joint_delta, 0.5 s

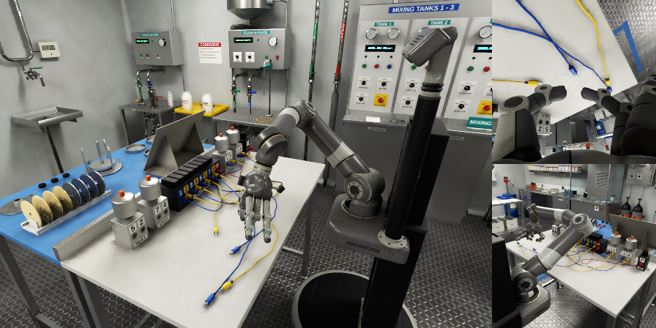R joints 28 56 108 119 -87 79 -56, 392 387 105, 17 37 -91, -69 71 16, 24, tips 0 -25 158, 30 124 158, 0 22 160, -30 124 158. Torso joints 598. Base. Camera 48 1048 668, 41 -81 -42, -90 -45 -2

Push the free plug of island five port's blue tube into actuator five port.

R491454491490476512724501t500500500i500501499m500500501r500501499 B500500500
